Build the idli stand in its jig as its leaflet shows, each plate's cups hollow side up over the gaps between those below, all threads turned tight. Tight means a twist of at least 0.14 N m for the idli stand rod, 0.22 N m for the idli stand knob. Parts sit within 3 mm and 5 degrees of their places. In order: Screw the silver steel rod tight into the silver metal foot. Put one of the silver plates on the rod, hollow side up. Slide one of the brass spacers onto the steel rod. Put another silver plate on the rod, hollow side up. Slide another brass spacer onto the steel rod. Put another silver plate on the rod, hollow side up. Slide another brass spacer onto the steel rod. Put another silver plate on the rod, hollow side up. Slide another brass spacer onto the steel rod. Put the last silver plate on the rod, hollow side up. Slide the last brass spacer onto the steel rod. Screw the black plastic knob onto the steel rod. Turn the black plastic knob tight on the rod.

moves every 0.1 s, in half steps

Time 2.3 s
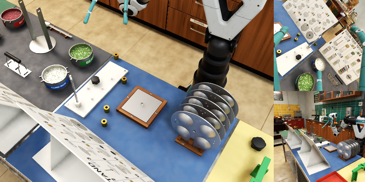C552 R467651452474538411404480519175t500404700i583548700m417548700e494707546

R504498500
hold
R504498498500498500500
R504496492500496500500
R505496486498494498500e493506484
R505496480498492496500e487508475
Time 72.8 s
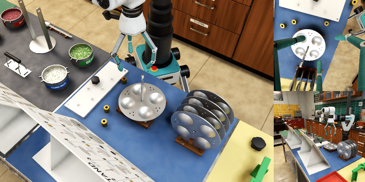C552 R496678423500600500579500561087t500453699i544525699m455525700e430618478

R456558620502540500500t500512500i490494500m510494500
R456556618502540500500t500512500i490494500m511494500
R454556618502538500500t500512500i490494500m511494500
R454558618502538500500t500511500i489494500m511494500
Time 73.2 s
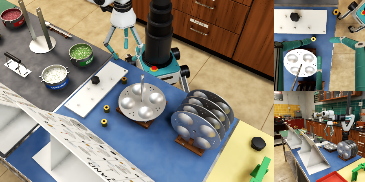C552 R489687440500600500590500544059t500468699i533519700m468519700e416624489

R456560618500538500500t500505500i489494500m510494500
R456560616500540500500t500503500i495498500m505497500
R461560606502542500500t500501500i499500500m501500500
R468562591502544500500t500506499i494497498m506497498
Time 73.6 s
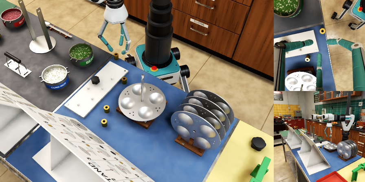C552 R482697458500600499597500523042t500474699i524514700m476514700e405631502

R479558561502540500500t500501500i498498500m502499500
R490548534500534500500t500503499i495497499m505497499
R497530514500522500500t500497501i502501501m498501501
hold
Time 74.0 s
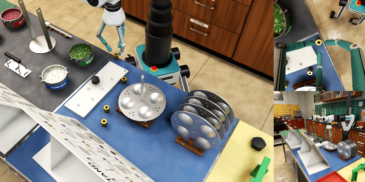C552 R479706466500600499600500502036t500476699i521512699m479512699e402634509

Ri502501501
hold
R502498502
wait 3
R502498502
hold
hold
R500516502t500502500i499499500m501499500
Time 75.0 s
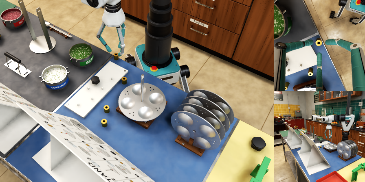C552 R479707466500600500600500501038t500474700i522513700m478513700e401635509

R498532502t500506498i493496498m507496498
R496542502t500503500i498499500m502499500
R498540504t500502500i498499500m502499500
R500528504t500506499i494496499m506497499
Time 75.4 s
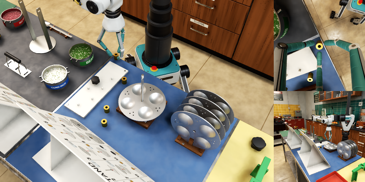C552 R478713466500600500600500501029t500479699i518510699m482510699e401636509

Rt500500501i500500501m500500501
Rt500498501i502501501m498501501
Rt500501501i499500501m500500501
Rt500506500i495497500m504497500
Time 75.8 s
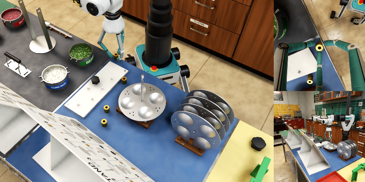C552 R478715466500600500600500501024t500482700i516509700m484510700e401636509

Rt500506500m505497500
Rt500505500i496498500m505497500
Rt500505498i495497498m505497498
Rt500505498i493496498m506497498
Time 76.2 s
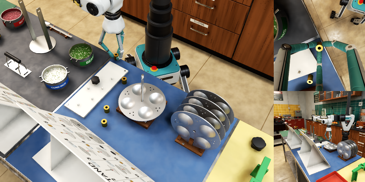C552 R478715466500600500600500501016t500486700i513507700m487507700e401636509

Ri493496497m506497497
Rt500505498i493496497m507496497
hold
hold
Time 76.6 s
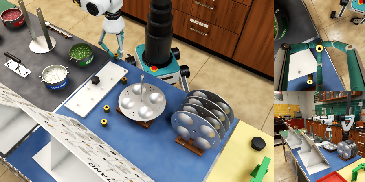C552 R478715466500600500600500501015t500487699i512507699m487507699e401636509

hold
R502474502500488500500
R502452502500476500500
R504430498500464500500
R504418494500458502500
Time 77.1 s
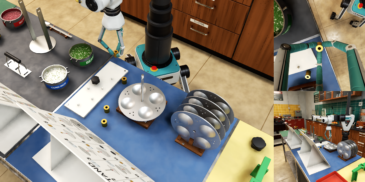C552 R478711466500600500600500509015t500487699i512507699m487507699e401635509

R513410479500454500500
R522408459500454500500
R531412433500456500500
R540416414500460502500
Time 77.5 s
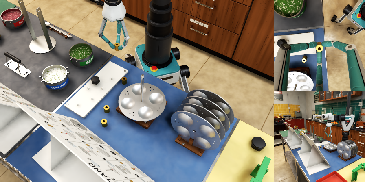C552 R480696461500600499594500534015t500487699i512507699m487507699e405632503

R547422400500464502500
R549424394500466500500
R549426394500468500500
R549426392498468500500
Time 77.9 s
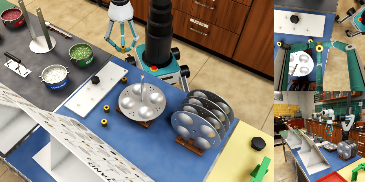C552 R488683442500600501584499554015t500487699i512507699m487507699e415627489

R549426392498468500500
R549426392498468500500i492496497m508495497e581428446
R549426394498470500500t500506499i491496497m509495497e584422450
R549424394496470500500t500507498i490495496m510494496
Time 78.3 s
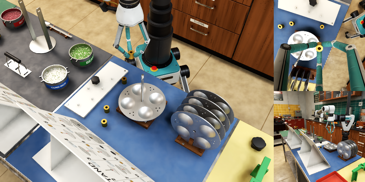C552 R496671424500600501573499569015t500487699i512507699m487507699e429617478

R547426396496470500500
R543434402498472502500
R536444420498476502500m511494496
R529458443498482500500
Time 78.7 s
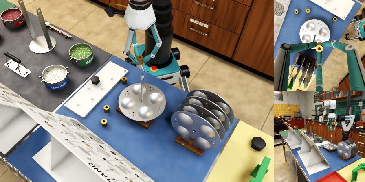C552 R503660407500600501561499580014t500487699i511507699m487507699e445610470

R518474469
R509486486
hold
hold
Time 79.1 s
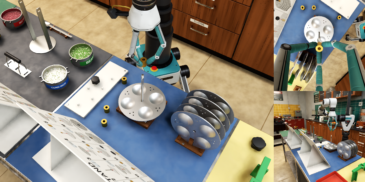C552 R505657403500600501557499582014t500487699i511507699m487507699e450608469

hold
R502496504498500500500
hold
hold
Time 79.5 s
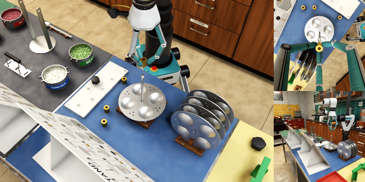C552 R505657403500600500557500582014t500487699i511507699m487507699e449608469

hold
R502516502
R500536504
R500552504
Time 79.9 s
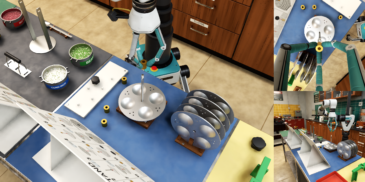C552 R505661403500600500557500582014t500487699i511507699m487507699e449609469

R500554504
R500544504
R500534504
R502526504
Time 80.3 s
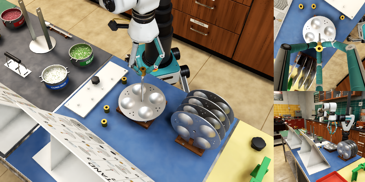C552 R505668403500600500557500582014t500487699i511507699m487507699e447613469

R502524502
R502526502
R502528502
R502520504
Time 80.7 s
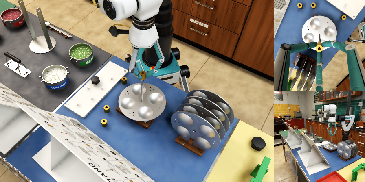C552 R505673403500600500557500582014t500487699i511507699m487507699e446615468

Rm512495496
hold
hold
R502498502
hold
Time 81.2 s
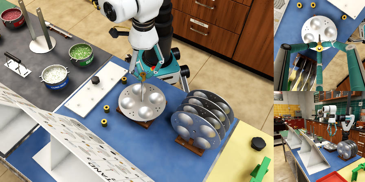C552 R505674403500600500557500582014t500487699i511507699m488508699e445616468

R502510502
R502532504
R500562504t500503499i493497498m508495497
R502590502
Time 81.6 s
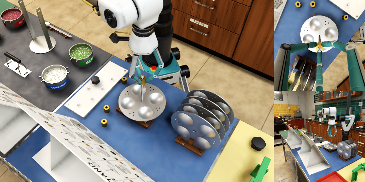C552 R505681403500600500557500582015t500487699i512507699m488507699e445618468

R502606502
R502614502m508496497e492546496
R500604502e492542498
R500584504e496530498
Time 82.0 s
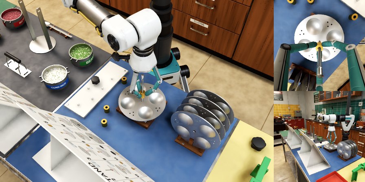C552 R505699403500600500557500582015t500487699i512507699m488507699e443625468

R502556504e498524498
R502530504
hold
hold
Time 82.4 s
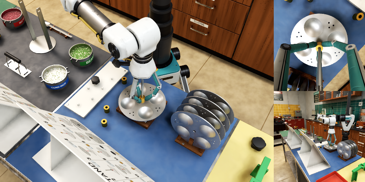C552 R505704403500600500557500582015t500486699i512507699m488507699e443628468

Rt500505499i492496498m509495497
Rt500506498i491495497m510495496
Rt500505498i493496497m508496497
Rt500502499i497499499m502499499
Rt500499500i500501500m499500500
Rt500498500i501501500m499501500
R502498502t500498500i502501500m499501500
Rt500497500i502502500m498501500
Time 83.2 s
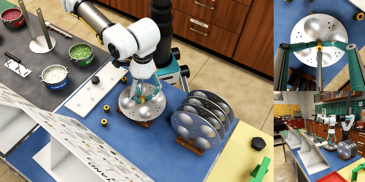C552 R505705403500600500557500582018t500485699i513507699m486508699e443628468

Rt500494500i505503500m495503500
Rt500493500i506504500m494503500
Ri505503500
hold
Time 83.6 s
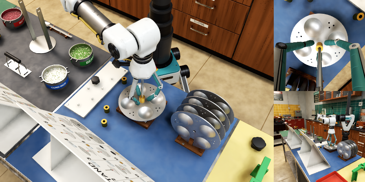C552 R505705403500600500557500582032t500477699i519511699m481511699e443628468

R502492502t500497500i503502500m497502500
R502472502t500491500i507504500m492504500
R502446502t500487500i511507500m488507500
R502412504t500484500i514508500m486508500
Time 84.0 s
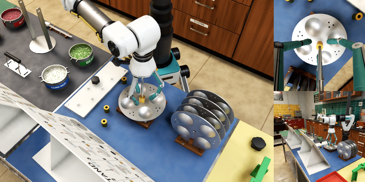C552 R505703403500600500557500582047t500470699i526515699m474515699e443627468

R500386504t500484500i515508500m486508500
R502366504t500484500i515508500m485509500
R506360504500500502500t500484500i515509500m485509500
R524370503494500506500t500484500i515509500m485509500
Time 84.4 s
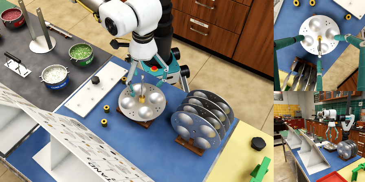C552 R505685403501600500557500582091t500448699i545526700m455526699e444619468

R550388504485500511500t500484500i514509500m486508500
R584424504475500519500t500484500i514508500m486508500
R610456503467500524500t500484500i514508500m486508500e581446484
R626478502463500528500t500484500i514508500m485508500
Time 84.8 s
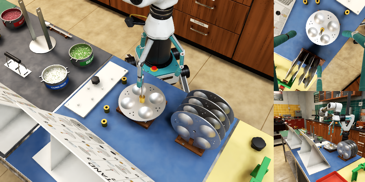C552 R515668402492599488556514581142t500422699i567539700m433539700e454610466

R632488502461500528500t500484500i514508500m486508500
R634492502459500528500t500487500i512507500m489507500
R632492502459498526500m494504500
R632494502459498526500i502501500
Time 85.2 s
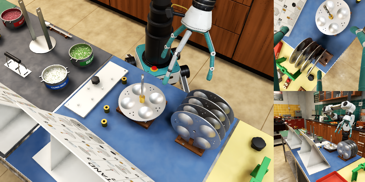C552 R533666400478593470553538576175t500404699i583548700m417548699e473603464

R630496502459500526500
R624500502459500528500
R614504501459500528500
R594518499459498526500
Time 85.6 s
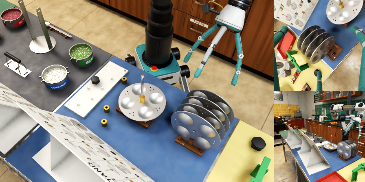C552 R555665399463577448543564563175t500403699i583548700m416548699e498600464

R576530498459498526500
R554546495459498526500
R538558494459500528500
R522568493459500528500
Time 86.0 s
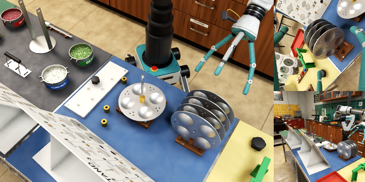C552 R565671396453556432532583546175t500403699i583548700m416548699e516604467

R508576490459500528500
R500582490459498528500
R494588490459498528500
R492590490459498528500
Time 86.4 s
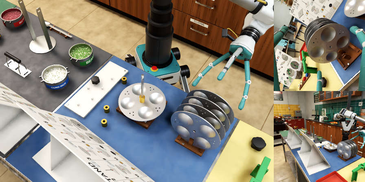C552 R565682393446531422517595526175t500403699i583548700m416548699e529615469

R491588488459500526500
R492578490465500524500
R494564492469498521500
R496540498479498513500
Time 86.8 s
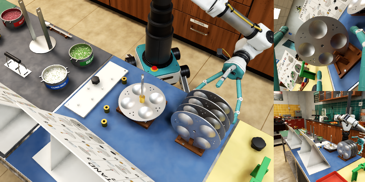C552 R564694391443506418503600505175t500403699i583548700m416548699e539632471

R498520500490498508500
R500504502
hold
hold
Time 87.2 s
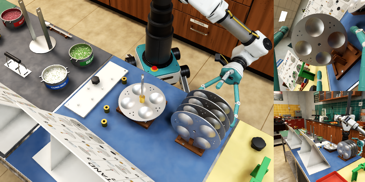C552 R563697390443500418500600500175t500403699i583548700m416548699e541636472

R492498490502500498500
R483496477
R477496469502500498500
R477496471
